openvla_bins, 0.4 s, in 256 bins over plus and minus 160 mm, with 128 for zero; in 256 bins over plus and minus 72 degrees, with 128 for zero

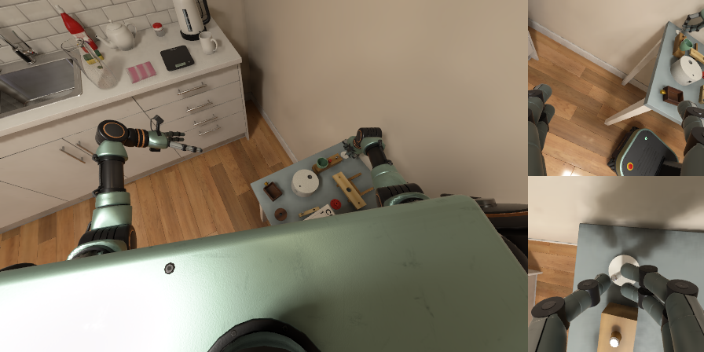R 438 -134 915, 14 8 99, 59 79 -15, 10, tips 0 -14 146, 12 13 147, -12 12 147. L -298 -131 699, 65 -5 76, 69 46 -56, 126, tips 0 75 145, 12 -74 147, -12 -74 147. Base. Camera 828, 0 -43 -90

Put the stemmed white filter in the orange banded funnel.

128 128 128 128 128 128 0 128 133 128 128 123 128 128 123 128 128 128 128 128 128 128 255 128 128 128 128 128 128 128 128 128 128 128 128
